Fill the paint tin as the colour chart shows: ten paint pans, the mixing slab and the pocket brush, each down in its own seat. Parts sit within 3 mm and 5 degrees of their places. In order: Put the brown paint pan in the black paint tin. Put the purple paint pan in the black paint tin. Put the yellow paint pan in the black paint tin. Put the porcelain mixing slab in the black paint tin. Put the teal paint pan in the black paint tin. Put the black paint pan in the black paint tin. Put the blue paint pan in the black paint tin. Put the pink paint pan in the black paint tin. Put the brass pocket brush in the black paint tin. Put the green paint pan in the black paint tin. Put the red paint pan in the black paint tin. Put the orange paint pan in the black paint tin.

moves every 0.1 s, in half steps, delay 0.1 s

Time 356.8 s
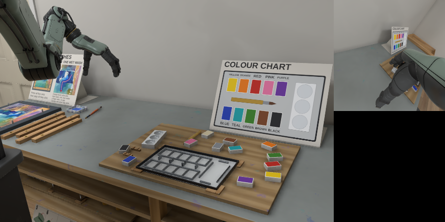C519 R426558564502598518599500487115t519487648i527625649m505626650r484626645e404529473

hold
B496500500
B486500500
B479500500
B481500500
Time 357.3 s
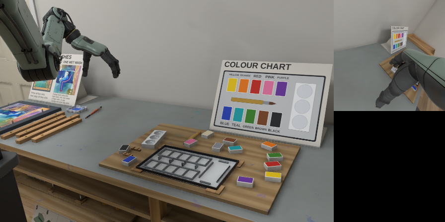C519 R426559561502598517599500487115t519487648i527625649m505626650r484626645e404529470

B490500500
hold
hold
hold
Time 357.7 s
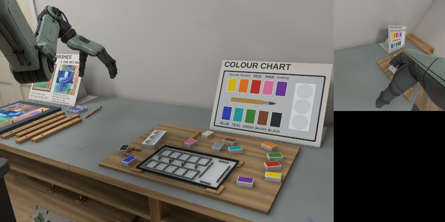C519 R425558557502598518599500487115t519487648i527625649m505626650r484626645e403529465

hold
hold
hold
hold
